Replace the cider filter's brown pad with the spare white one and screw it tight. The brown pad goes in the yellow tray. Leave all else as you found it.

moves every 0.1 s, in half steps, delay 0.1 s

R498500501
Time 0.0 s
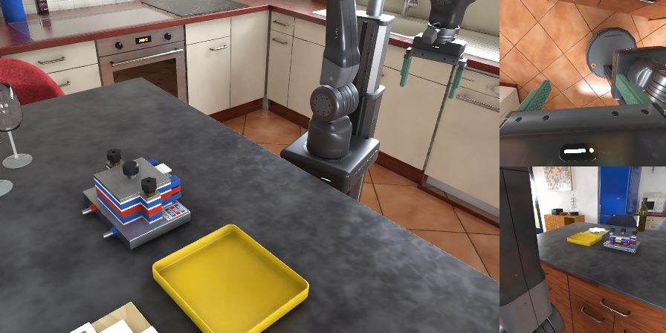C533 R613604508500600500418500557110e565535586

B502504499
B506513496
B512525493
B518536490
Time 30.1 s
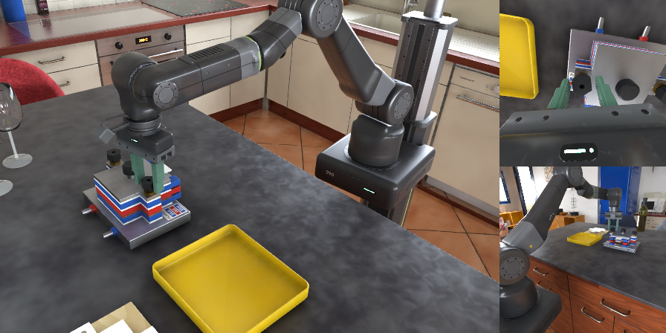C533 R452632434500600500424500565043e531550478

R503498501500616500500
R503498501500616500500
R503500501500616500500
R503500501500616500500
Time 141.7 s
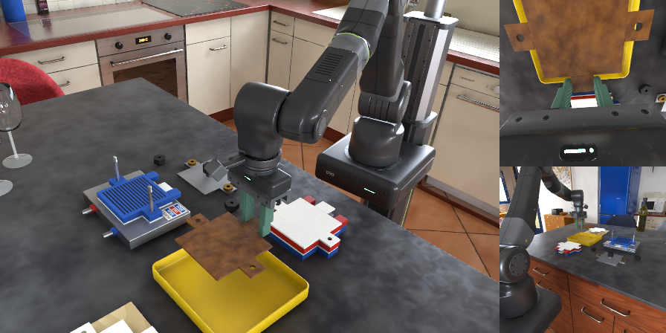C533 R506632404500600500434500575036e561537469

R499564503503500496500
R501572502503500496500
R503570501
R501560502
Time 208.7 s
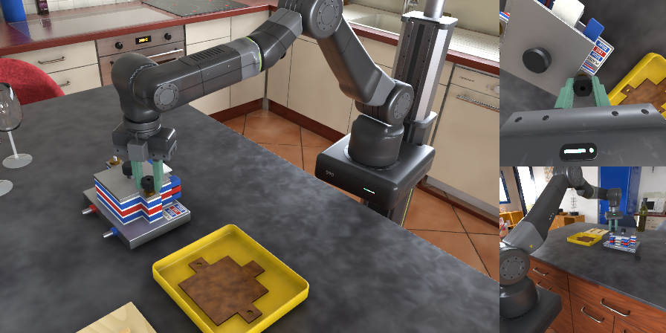C533 R452632434500600501596500472029e531551477

R504498503500564500500
hold
R504498503500504500500
hold
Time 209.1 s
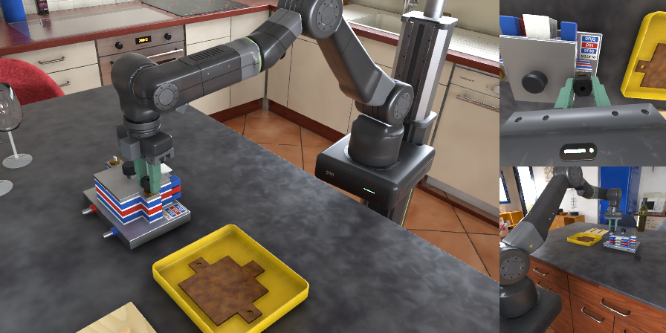C533 R452632434500600501578500438029e531551477

R503498501
hold
hold
hold
R503498501500500500514
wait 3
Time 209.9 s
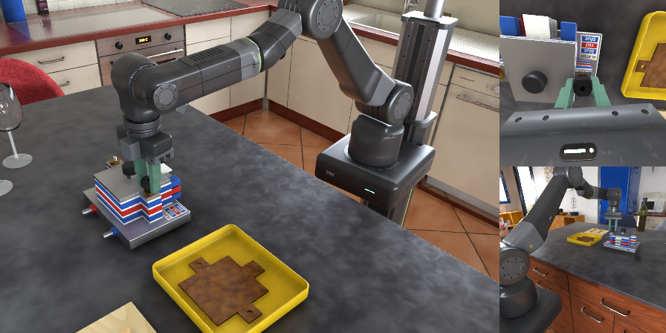C533 R452632434500600501578500438029e531551477

R503498501500494500500
R501498502498458501500
R501498502498412501500
R504498503500390500500
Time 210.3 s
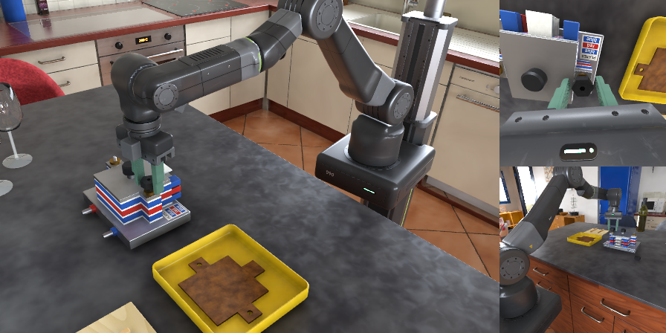C533 R452632434500600500586500448043e531551477

R503500501500384500500
R503498501500384500500
R501498502500384500500
R503498501500384500500
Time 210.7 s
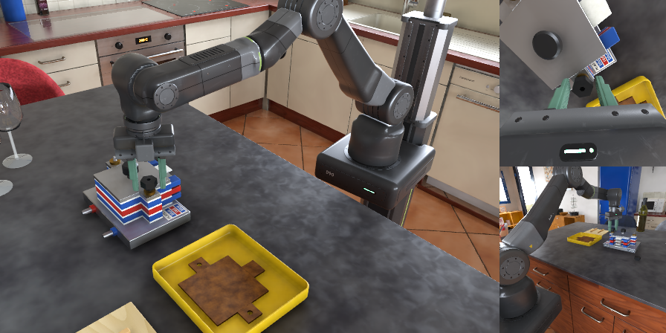C533 R452632434500600500595500530043e531551477

R503500501500384500500
R503498501500384500500
R503498501500384500500
R503498501500384500500
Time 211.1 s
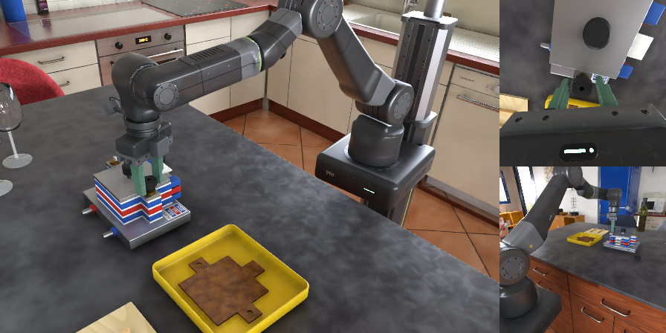C533 R452632434500600500538500592043e531551477

R503498501500382500500
R503498501500382500500
R503498501500384500500
R501498502500384500500
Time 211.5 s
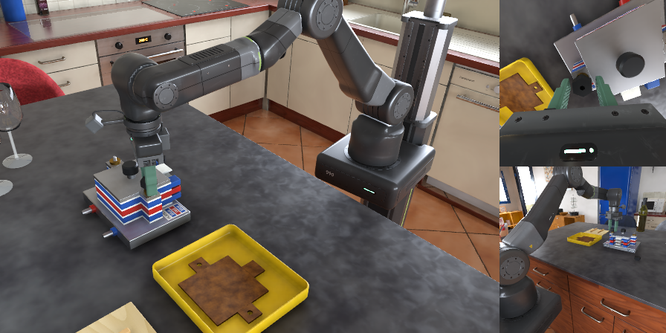C533 R452632434500600500453500588043e531551477

R501498502500384500500
R503498501500384500500
R503498501498384501500
R503498501498384501500
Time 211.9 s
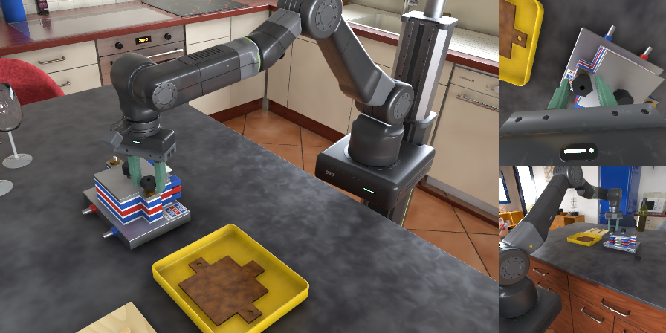C533 R452632434501600500402501522043e531551477

R503498501501384502500
R503498501501384502500
R503498501500384500500
R501498502500384500500
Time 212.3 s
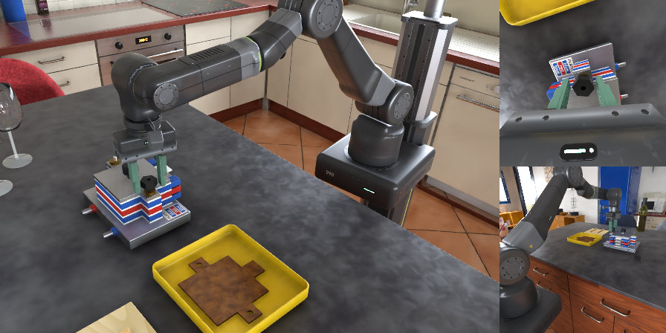C533 R452632434500600500421500439043e531551477

R503498501500388500460
R503498501500426500460
R503498501500472500460
hold
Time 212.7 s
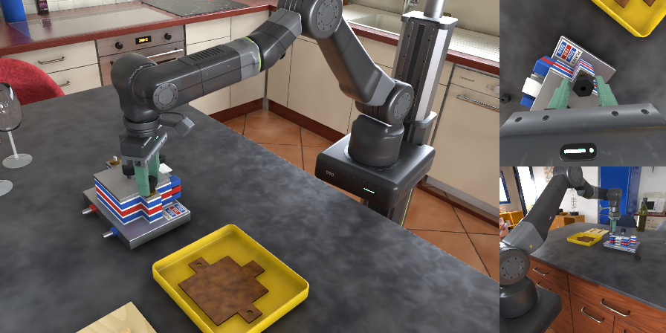C533 R452632434500600500483500401043e531551477

R503498501500500500470
hold
R502498504500506500500
R502498504500544500500
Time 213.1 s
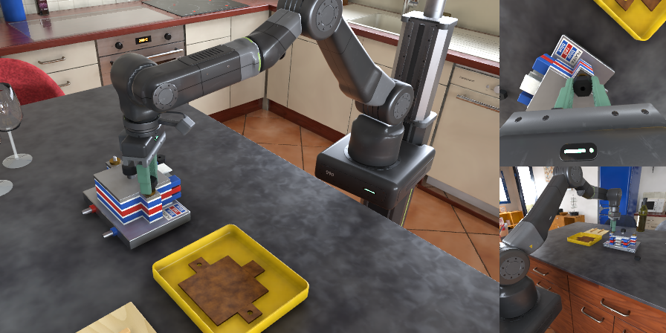C533 R452632434500600500485500401029e531551477

R502498504500590500500
R504498503500612500500
R504498503500618500500
R504498503500618500500
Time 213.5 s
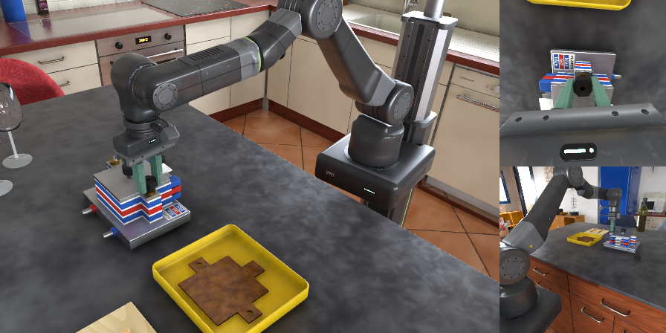C533 R452632434500600500428500430029e531551477

R502498504500618500500
R502498504500618500500
R502498504500618500500
R504498503500618500500
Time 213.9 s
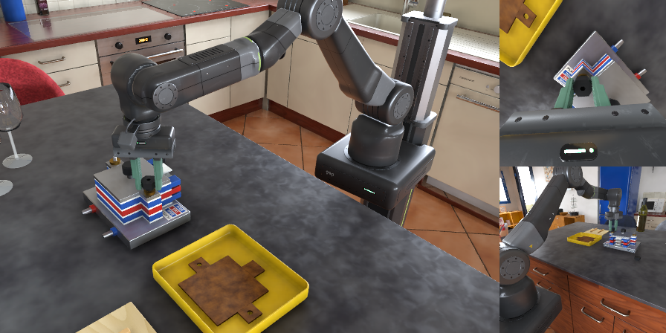C533 R452632434500600500401500510029e531551477

R504498503500618500500
R504498503500618500500
R504498503500618500500
R504498503500618500500
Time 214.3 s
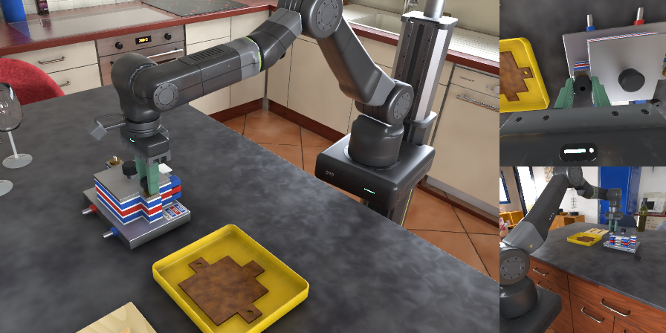C533 R452632434500600500444500583029e531551477

R504498503500618500500
R504498503500618500500
R504498503500618500500
R504498503500618500500
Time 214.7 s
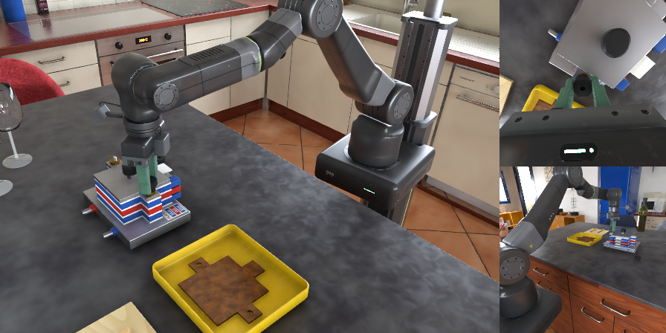C533 R452632434500600500527500596029e531551477

R504498503500618500500
R504498503500618500500
R504498503500618500500
R504498503500620500500
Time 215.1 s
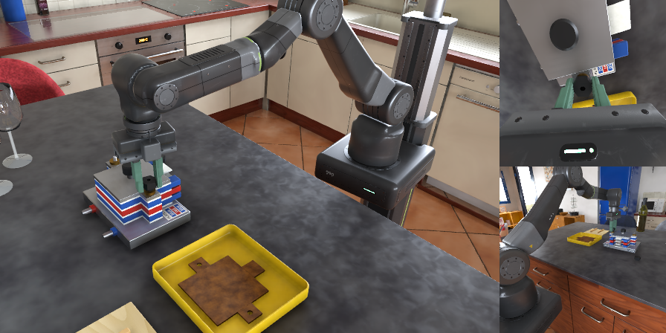C533 R452632434500600500591500541029e531551477

R504498503500620500500
R504498503500618500500
R504498503500612500500
R503498501500574500500
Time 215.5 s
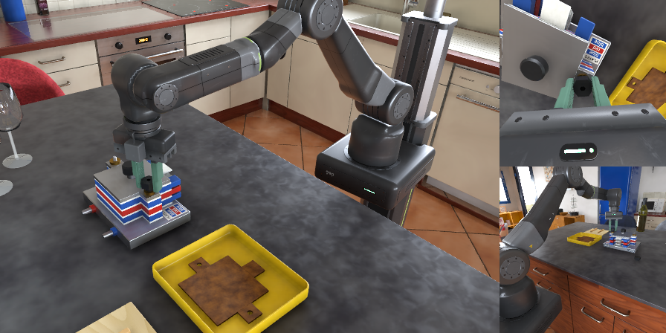C533 R452632434500600500590500457029e531551477

R503498501500530500500
hold
hold
R504498503500500500514
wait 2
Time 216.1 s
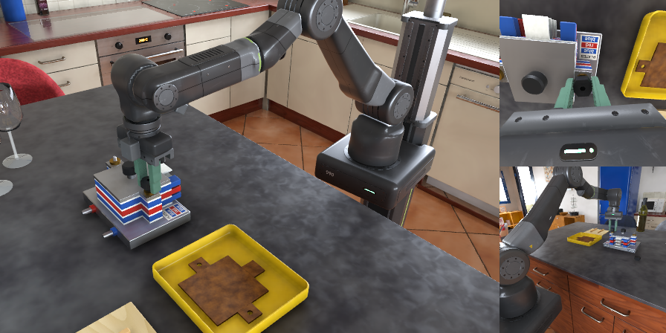C533 R452632434500600500578500437029e531551477

hold
R501498502
hold
R502500499500494500500
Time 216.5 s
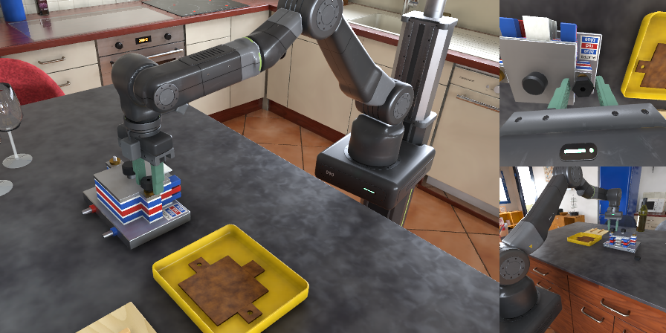C533 R452632434500600500578500437043e531551477

R503498501500456500500
R503498501500412500500
R503498501498390501500
R503498501498384501500
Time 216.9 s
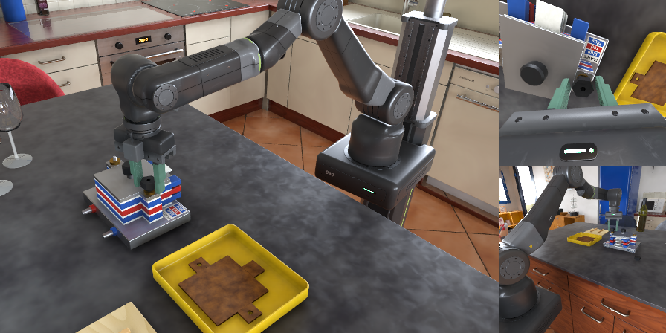C533 R452633434500600501594500466043e531551477

R503498501500384500500
R503498501500384500500
R503498501500384500500
R501498502500384500500
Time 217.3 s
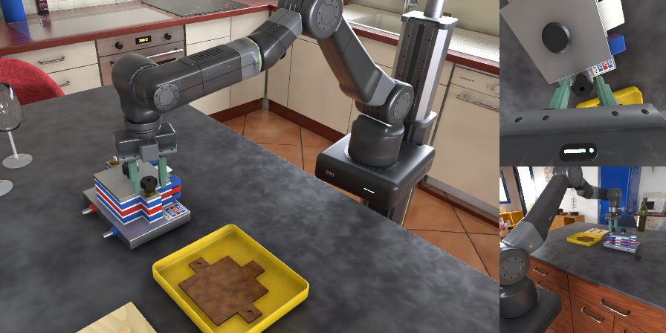C533 R452633434500600500587500550043e531551477

R503498501500384500500
R503498501500384500500
R503498501500382500500
R503498501500382500500
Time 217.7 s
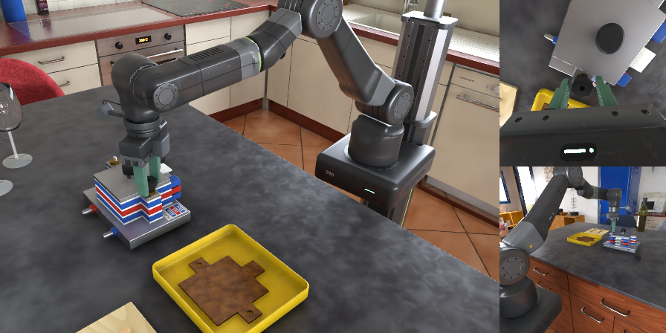C533 R452632434500600500518500598043e531551477

R503498501500384500500
R503498501498384501500
R501498502498384501500
R501498502501384502500
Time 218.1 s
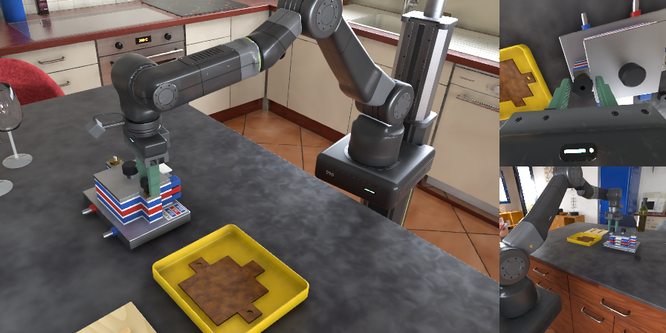C533 R452633434501600499435501576043e531551477

R503498501501384502500
R504498500500384500500
R503498501500384500500
R501500502500384500500
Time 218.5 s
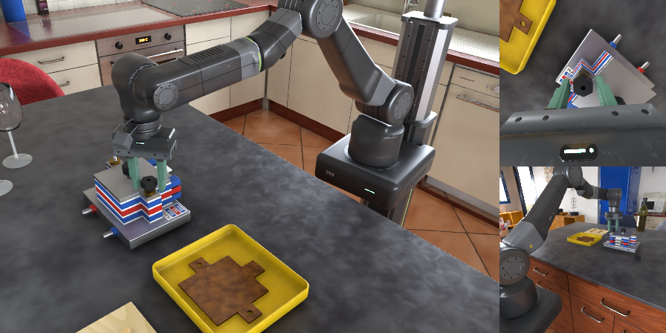C533 R452632434500600500400500500043e531551477

R501498502500384500500
R503498501500384500500
R503498501501384502500
R503498501501388502460
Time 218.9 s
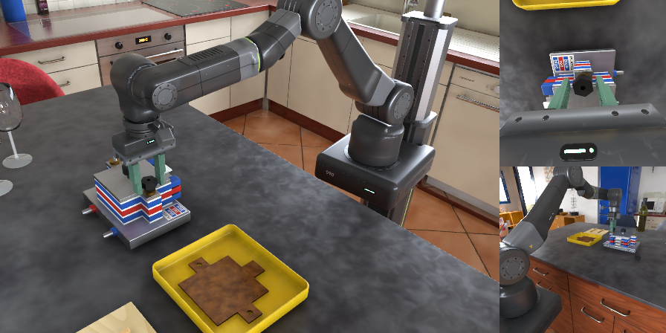C533 R452633434501600500436501424043e530551477

R503498501500426500460
R503498501500472500460
hold
R502498504500500500471
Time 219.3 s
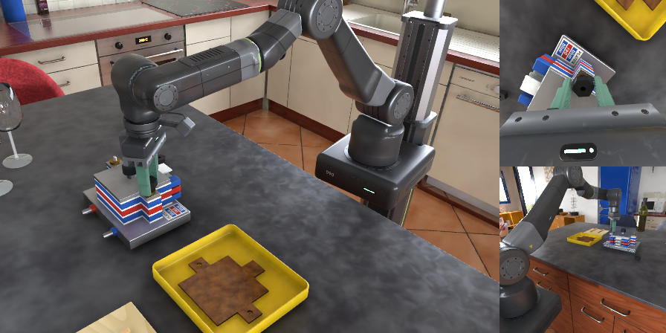C533 R452633434500600501485501401029e531551477

hold
R502498504500506500500
R504498503500546500500
R504498503498590501500
